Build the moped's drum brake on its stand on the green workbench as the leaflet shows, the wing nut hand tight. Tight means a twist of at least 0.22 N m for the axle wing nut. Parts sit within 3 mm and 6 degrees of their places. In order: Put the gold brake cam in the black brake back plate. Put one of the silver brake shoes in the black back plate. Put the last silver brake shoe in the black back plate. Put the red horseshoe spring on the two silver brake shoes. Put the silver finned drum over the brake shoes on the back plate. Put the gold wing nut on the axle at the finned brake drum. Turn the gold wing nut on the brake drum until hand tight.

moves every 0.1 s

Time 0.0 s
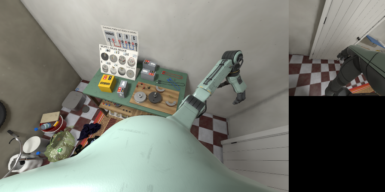C559 R642655347504600504563500422115t519487648i527625649m505626650r484626645e560625308

R500501500
Rm500498500
Ri497500500m500477498r500488501
Ri495500500m501448482r500451492
Ri493500499m502435455r502430465
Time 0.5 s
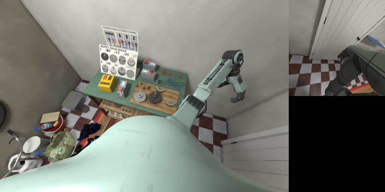C559 R642655347504600504563500422100t519487648i524624649m506587641r483594644e560625308

Rm502452449r503439437
Rm502479463r504471444
hold
Rm501498492r500500491
Ri499500500m500499494
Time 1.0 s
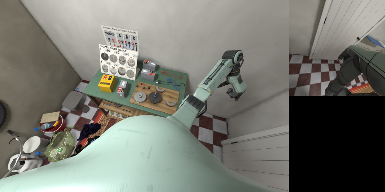C559 R642655347504600504563500422080t520487647i520621650m508552593r487549581e560625308

R496504502500497500500t500503501i500497500
R490507505499493501500t500507501i500494500
R483510509497487502500t500510501i500491500
R477513512496481503500t500511501i500491500
R472515515495477502500t500510500i500490500
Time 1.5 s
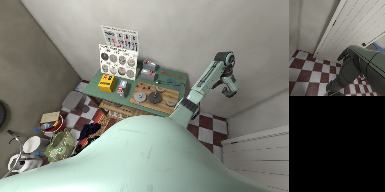C559 R634658352501600500579499439063t520499649i520609650m508552589r487549580e555631307

R469517516495475502500t500511500i500489500
R468517517495474502500t500510500i500489500
R468517517495474502500t500510500i500489500
R467517517494475501500t500510500i500489500
R467517517494475500500t500509500i500489500
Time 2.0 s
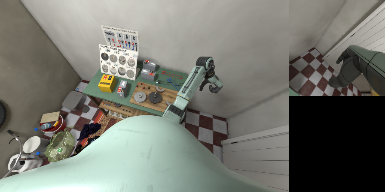C559 R616666361501599488599497485039t520514649i520592650m508552589r487549580e541643303

R467517517494474500500t500509500i500489500
R468517517495474500500t500510500i501489500
R467517516495475499500t500510500i500494500
R467517516495475498500t499510500i500494500
R467517516495474498500t500510500i500496500
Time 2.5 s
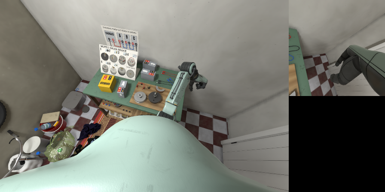C559 R598674370512597480594496534019t519528649i520580650m508552589r487549580e529652297

R467517516495474498500t501508498i502488498m500500499r500500498
R466517516496474497500t500501500i500498500m500501500r500500499
R467517516497475496500t500501500
R467518515497475496500t500507499i500496499m500500499
R467517515497474496500t500502500i500502500m500500501r500500501
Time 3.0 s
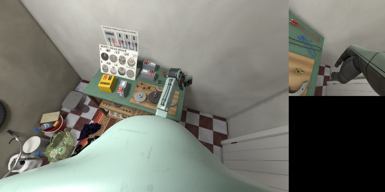C559 R580681379529594482566494575008t520536648i521573649m508552589r487549579e519658290

R467517514497474496500
R467517514498474496500i499505501m500500501
R467518514499474495500
R467518514499474495500
R468517514500474495500
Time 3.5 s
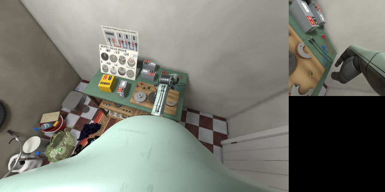C559 R563689388544590496520494598011t520534649i520577650m508553590r487549580e512663281

R468517514501474495500
R468518513501474495500
R468518513501474495500
R469518513502474496500
R469518513502474496500
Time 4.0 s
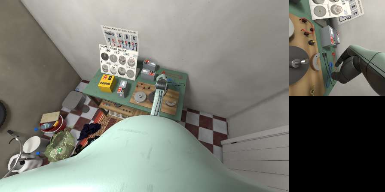C559 R545697396549584522470493595012t520534649i520577650m508553590r487549580e509665275

R470518513503474496500
R470518514504474496500
R471518513504474497500
R471518513504474497500
R471518514504474497500
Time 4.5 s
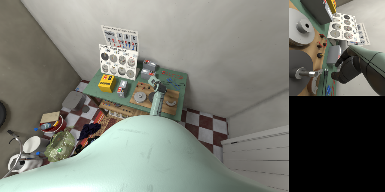C559 R528704405539578549428492569012t520534649i520577650m508553590r487549580e509665275

R471519514504474498500
R473519513505475499500
R476518513505476499500
R482517510503482499500
R489516506502489500500
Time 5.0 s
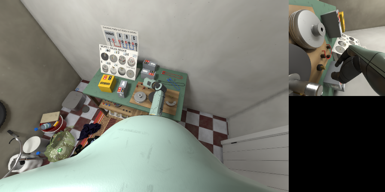C559 R514712412519572567406492534012t520534649i520577650m508553590r487549580e511662283

R495513502501494501500
hold
hold
hold
hold
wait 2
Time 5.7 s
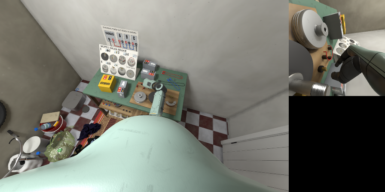C559 R513714412516572568405491531012t520534649i520577650m508553590r487549580e512661285

R500505500
R500506500
hold
hold
hold
R501510501500499500500
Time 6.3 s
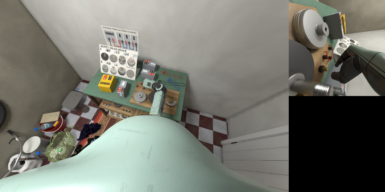C559 R513715412516572568405491531012t520534649i520577650m508553590r487549580e512661286

R501517502500497500500
R501521501500497500500
R502522500t500503500i500498500
R501519500500499500500
R500515500t500507499i501494499m500500498r500500498
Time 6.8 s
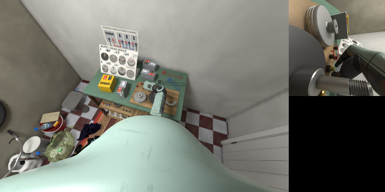C559 R514724413513572569404491527009t520536649i521576650m508552590r487549580e514659290

Rt500501500i500499500m499500500r500499500
Rt500503499i501496499m500500499r500500499
R500503499t500499500i500501500m500500501r500500501
Ri500499500
R500503500t500502501i500497501
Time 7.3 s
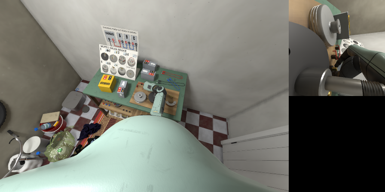C559 R514726413513572569404491527005t520539648i521573650m508552589r487548580e514659290

hold
Rt500504500i501495500
Rt500505500i501494500
Rt500505500i501494500
Rt499500500i500494500
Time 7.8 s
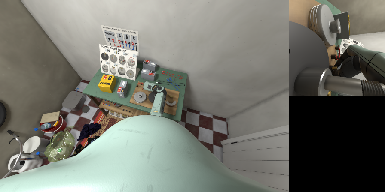C559 R514726413513572569404491527000t520543649i522567651m508552589r487548580e514659290

Rt500503498i500496498
Rt501508497i501493497m500500497r500500497
Rt502513496i502491496m500500496r500500496
Rt501512497
Rm500500496r500500496
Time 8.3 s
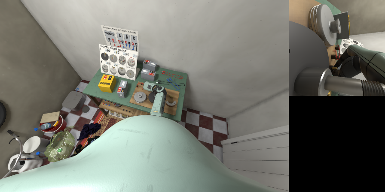C559 R514726413513572569404491527000t520544648i522566650m508553586r487549576e514659290

Rt501510497m500500496
Ri501490496m500500496r500500497
Rm500500496r500501497
hold
Rm500500496r500501497
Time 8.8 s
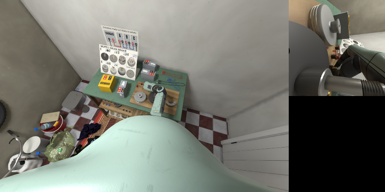C559 R514726413513572569404491527000t519544648i522566650m508553580r487549572e514659290

R500502500
R500495500m500501497r500501497
R500487500
R500479499
R500472498r499501499
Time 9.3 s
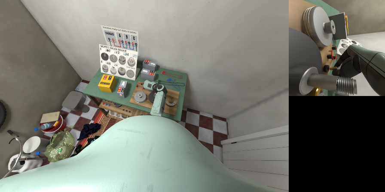C559 R514719413513572569404491527000t519544648i522566650m508554576r487551568e514660288

R501462495
R503456490
R505456481
R507461472500501500500
R509473461
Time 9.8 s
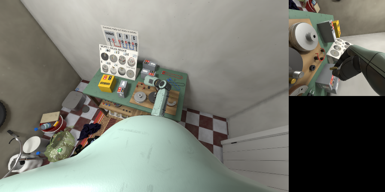C559 R516695404514572568404491528000t519544648i522566650m508554576r486551567e512663279

R511485454
R512499451500501500500
R512511451
R511526456
R509538464
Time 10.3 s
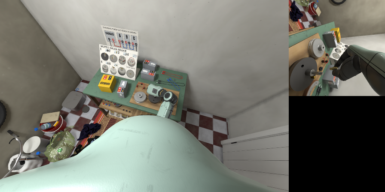C559 R522695379514571569405491529000t519544648i522566650m508554576r486551567e507668258

R506545476499501500500
R503545487
R501536494
R500525497
R500514499
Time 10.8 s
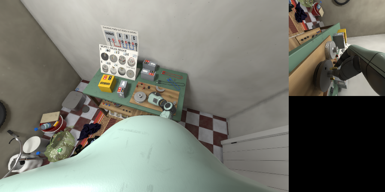C559 R524714371515572568405491530000t519544648i522566650m508554576r486551567e504669251

hold
hold
hold
hold
R500505500499500499500
R501507499498500499500
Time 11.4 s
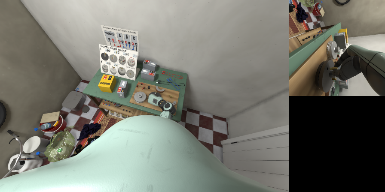C559 R524715371516572567405492530000t519544648i522566650m508554576r486551567e504669251

R501508499498500499500
R500509500498499499500
R500509500
R500509500
R500510500
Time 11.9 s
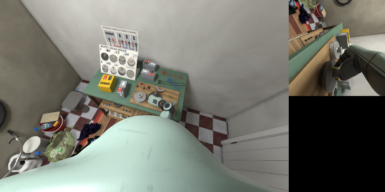C559 R524719371516574566405494529000t519544648i522566650m508554576r486551567e505669252

R500510500
hold
R500504499
hold
hold
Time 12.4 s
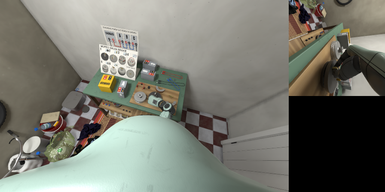C559 R524720371516574566405494529000t519544648i522566650m508554576r486551567e505669253

Rt501507498i501492498
Rt500502499i500497499
Rt500499500i500501500
hold
Rt500499500i500501500
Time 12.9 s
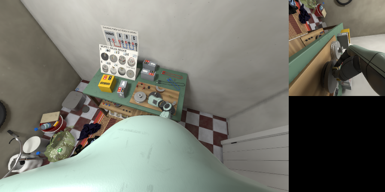C559 R524720371516574566405494529000t519543648i522568650m508554576r486551567e505669253

Ri500501500
Rt500497500i499503500
Rt501492500i499509500m500500502r500499503
Rt501489500i499512499m500497505r500499506
Rt501489500i499511499m500499508r500499506
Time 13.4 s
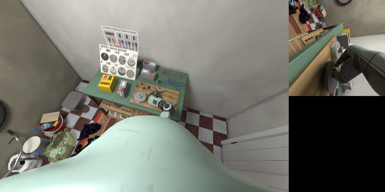C559 R524720371516574566405494529010t518536648i521577650m508552580r486550572e505669252

Rt502491500i500504500m500500505r501499507
Ri500499501m500500503r501499506
Rm500500503r501498505
Rt503498501r500499503
Rt503499502m500500503
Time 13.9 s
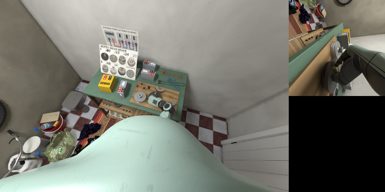C559 R524720371516574566405494529016t519530648i521578650m508552586r487548579e505669253

Rt503500502m500500503
Rt503501501
Rm500501502
Rt503501500m500501502
Rt503501500
Rt503502500
R499505501500500500500
hold
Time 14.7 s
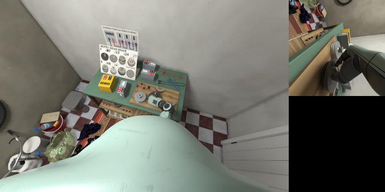C559 R524720371516574566405495530014t519532649i521578650m508553590r487548579e505669253

R500503501t503500500i499502500
R500497501t504496500i499505500
R500490501t504491500i499509500
R501481500499500501500t499489500i499511500
R505475499497499501500t497489500i499511500
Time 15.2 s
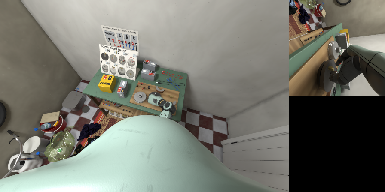C559 R524714371516574565405494530026t522525649i520586650m508553590r487548579e505669252

R514470501494497501500t497489500i499511500
R523470502489495503500t498489500i500511500
R529477503486494503500t499489500i500511500
R532486503485493503500t500489500i500511500
R532493502484493502500t500489500i500511500
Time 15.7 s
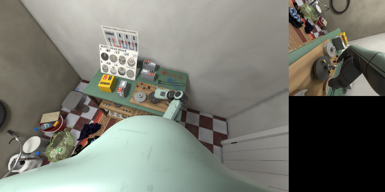C559 R536700370507586551402495521051t519508649i519603650m508553590r487548579e516666268

R531497501483493502500t500488499i500511499
R531500502483493501500t500488499i500511499
R531503502484493500500t500489499i500510499
R530506502485493500500t500490499i500511499
R528509502485494500500
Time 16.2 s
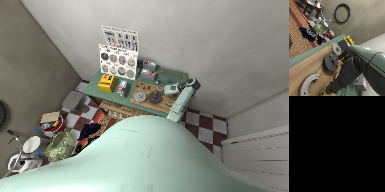C559 R553700370500597524400497509078t519490648i519621649m508553590r487548579e533654290

R524513502487495499500
R520517501489495499500
R517518501490495499500
R514520501493496498500
R510525501495498498500
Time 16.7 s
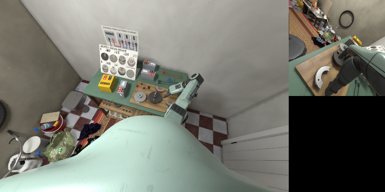C559 R564708370499600504400499500082t519487648i519625648m508553590r487548579e544640304

R507527500496499499500
R504523500498499499500
R501520500
R500514500
R500507500
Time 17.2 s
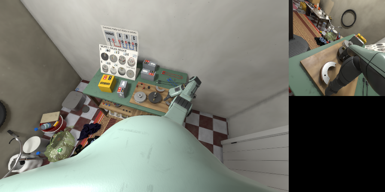C559 R566719369500600500400500498082t519487648i519625648m508553590r487548579e549632310

hold
hold
hold
hold
R500502500e499504499
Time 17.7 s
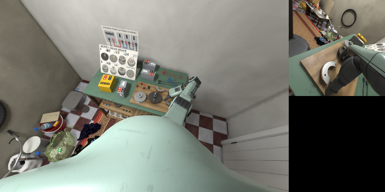C559 R566719369500600500400500498082t519487648i519625648m508553590r487548579e548633310

Re498512497
Re497520496
Re496523495
R500503500e497522496
Re498519498
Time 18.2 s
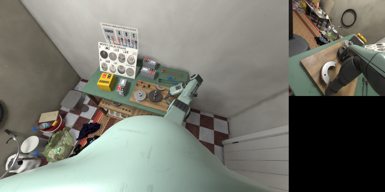C559 R566711370500600500400500498082t519487648i519625648m508553590r487548579e547635308

R500504500e499515499
Re499509500
hold
hold
hold
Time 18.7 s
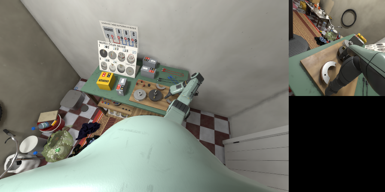C559 R566709369500600500400500498082t519487648i519625648m508553590r487548579e546637307

hold
Ri502501500m499500506
Ri506501501m499503526
Ri508501501m498529550
Ri508500501m500559552
Ri506500500m500568532
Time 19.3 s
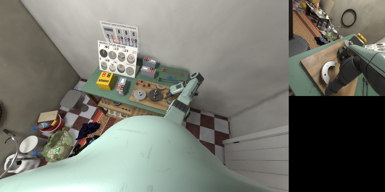C559 R566709370500600500400500498095t519487648i527626649m505578640r487548579e546637307

Rm503541509
Rm502521500
Ri501503499
R500504499
R499509498m500502500
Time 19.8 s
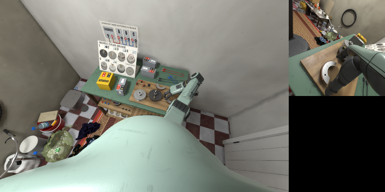C559 R566709369500600500400500498115t519487648i531622650m508625650r487548579e546637307

R499516497
R499520496
R499521497t500501501i500499500m500498500
R499518499t500504501i500496500m500495500
R500513500t500506501i500497500
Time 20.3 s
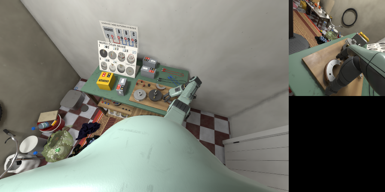C559 R565717368500600500400500498113t519489648i530618651m508624650r487548579e547636308

R500508500i500501499m500495500
Rt500504501i500506498m500499500
Rt500506502i500505499m500499501r500500498
Rr500500497
Rt500506501i501503499m500498500r500500496
